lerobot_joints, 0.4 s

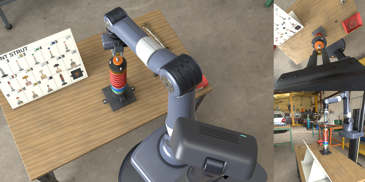R joints 4 22 82 0 76 -155, 486 -28 453, 1 0 -100, -48 -88 0, 18. Torso joints 541. Base. Camera -39 360 1584, 28 -28 -92, -64 -77 4
{"j1.pos": 3.7, "j2.pos": 21.5, "j3.pos": 82.3, "j4.pos": -0.2, "j5.pos": 75.8, "j6.pos": -155.2, "grip.pos": 16, "t1.pos": 540.9, "forward.pos": 0.0, "left.pos": 0.0, "turn_left.pos": 0.0}

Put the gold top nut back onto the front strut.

{"j1.pos": 3.5, "j2.pos": 22.7, "j3.pos": 84.6, "j4.pos": -0.2, "j5.pos": 72.3, "j6.pos": -155.0, "grip.pos": 12, "t1.pos": 540.9, "forward.pos": 0.0, "left.pos": 0.1, "turn_left.pos": 0.0}
